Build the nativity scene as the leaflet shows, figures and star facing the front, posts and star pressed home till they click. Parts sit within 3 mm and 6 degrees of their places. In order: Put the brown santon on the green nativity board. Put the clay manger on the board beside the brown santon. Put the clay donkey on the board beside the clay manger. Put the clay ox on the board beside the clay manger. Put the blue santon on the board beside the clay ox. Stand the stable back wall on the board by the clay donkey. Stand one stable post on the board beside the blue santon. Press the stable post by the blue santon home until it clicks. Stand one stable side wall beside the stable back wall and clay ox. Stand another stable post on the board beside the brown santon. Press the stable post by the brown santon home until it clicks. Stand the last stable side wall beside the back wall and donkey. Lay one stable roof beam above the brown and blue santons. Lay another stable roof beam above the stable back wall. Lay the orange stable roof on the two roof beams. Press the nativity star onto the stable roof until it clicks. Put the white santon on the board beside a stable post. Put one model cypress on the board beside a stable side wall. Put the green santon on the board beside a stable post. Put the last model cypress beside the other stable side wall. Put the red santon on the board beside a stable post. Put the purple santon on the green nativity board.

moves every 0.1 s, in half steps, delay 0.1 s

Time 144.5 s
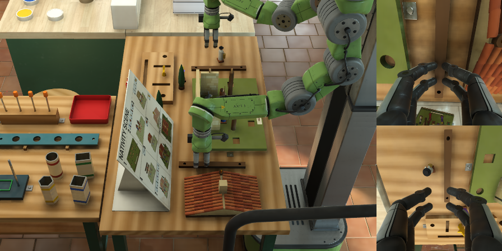C546 R524817679500600500502500400029t518478647i518523646m482522647r482478647e593762646 L512843535500600499501499400007t518511645i518489645m482488645r482514646e588768540

L502474500t500496498i500508496m500509496r500489495
L500462500t500506500i500496500m500497500r500502499
L502462500t500513501i500488501m500488501r500510500
L502464500t500514502i500485502m500486502r500512501
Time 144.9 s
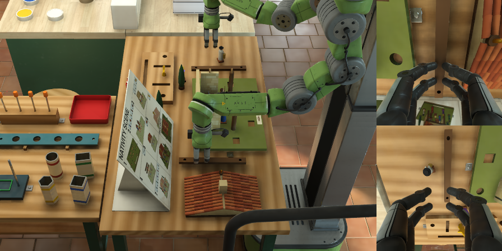C546 R524817679500600500502500400029t518478647i518523646m482522647r482478647e593762646 L512837535500600500501500400010t518514645i518488644m482488645r482514645e589767540

L502476500i500489502
L502490500t500503501m500495501r500505501
hold
L502498498
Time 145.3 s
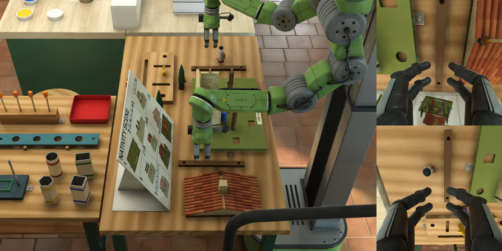C546 R524817679500600500502500400029t518478647i518523646m482522647r482478647e593762646 L512833535500600500501500400034t518525647i518475647m482475647r482525647e589766540

L502498498
hold
Lt500501500i500499500m500499500r500501500
L500502500500502500500
L498508498500504500500
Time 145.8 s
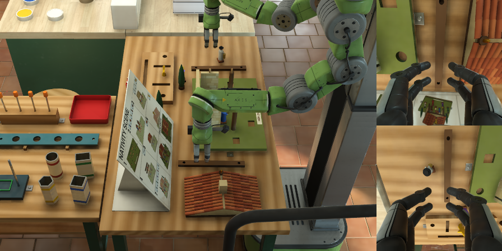C546 R524817679500600500502500400029t518478647i518523646m482522647r482478647e593762646 L512833535500600500500500400035t518525647i518475647m482475647r482526647e589766540

L500528498
L502548498
L502548498
L502538500t500496500i500503500m500504500r500497500
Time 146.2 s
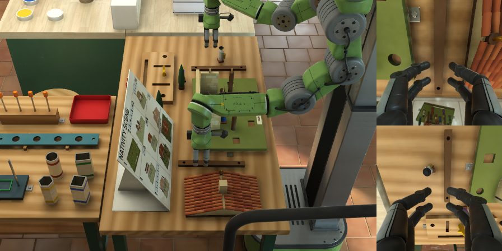C546 R524817679500600500502500400029t518478647i518523646m482522647r482478647e593762646 L512841535501600500499500400036t518526647i518474647m482474647r482526647e588767540

L502524500t500491500i500509500m500509500r500491500
L502512500t500493500i500506500m500506500r500494500
L502504500t500493498i500510497m500511497r500490497
Lt500485494i500521492m500522491r500479492
